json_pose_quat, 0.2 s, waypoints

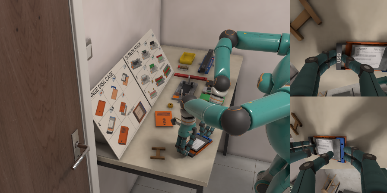R 374 180 35, 16 41 -90, -33 -83 -44, 24, tips 0 -21 145, 12 20 147, -12 20 147. L 425 306 17, 0 3 -100, -40 -92 -2, 9, tips 0 14 145, 12 -12 146, -12 -12 147. Base. Camera 163 1484 1010, 30 -80 -52, -94 -35 0
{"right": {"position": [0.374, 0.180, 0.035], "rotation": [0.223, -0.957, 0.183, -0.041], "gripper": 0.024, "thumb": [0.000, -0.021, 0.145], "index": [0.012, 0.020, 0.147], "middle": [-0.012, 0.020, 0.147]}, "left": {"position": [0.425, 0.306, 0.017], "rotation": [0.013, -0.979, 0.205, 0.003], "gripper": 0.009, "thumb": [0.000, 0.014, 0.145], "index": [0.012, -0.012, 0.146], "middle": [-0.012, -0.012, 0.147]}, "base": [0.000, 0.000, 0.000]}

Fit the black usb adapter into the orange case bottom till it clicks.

{"right": {"thumb": [0.000, -0.022, 0.145]}, "left": {"position": [0.426, 0.307, 0.016], "rotation": [0.014, -0.979, 0.205, 0.003], "gripper": 0.000, "thumb": [0.000, 0.013, 0.145], "middle": [-0.012, -0.011, 0.146]}}
